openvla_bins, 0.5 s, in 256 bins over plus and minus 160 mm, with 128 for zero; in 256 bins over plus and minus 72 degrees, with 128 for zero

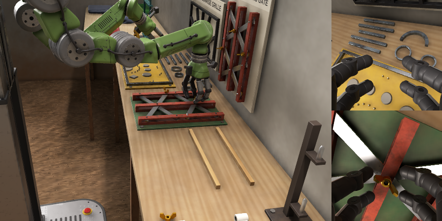R 116 -53 1275, -5 89 46, 56 41 -72, 32, tips 18 -24 146, 18 24 146, -18 24 147, -18 -24 147. L -41 -345 1528, 44 31 84, 54 66 -52, 36, tips 18 26 147, 18 -26 147, -18 -26 147, -18 26 146. Base. Camera 1447, 5 -88 -46

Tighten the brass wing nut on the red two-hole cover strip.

128 129 127 129 96 112 48 128 132 128 128 124 128 128 124 128 128 133 128 128 128 128 128 128 128 73 128 128 128 128 128 128 128 128 128 128 128 128 128 128 128
